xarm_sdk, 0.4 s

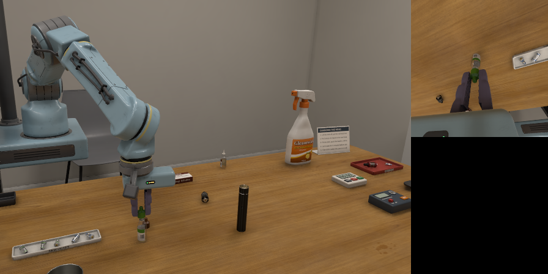R 205 -648 76, 0 0 -100, -99 16 0, 15. Camera 31 -1293 431, 44 85 -28, 89 -45 3
arm.set_servo_cartesian([205.1, -648.3, 76.1, -179.8, 0.2, -99.1])
arm.set_gripper_position(177)

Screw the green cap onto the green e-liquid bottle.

arm.set_servo_cartesian([205.2, -648.7, 64.7, -179.7, 0.1, -99.1])
arm.set_gripper_position(0)
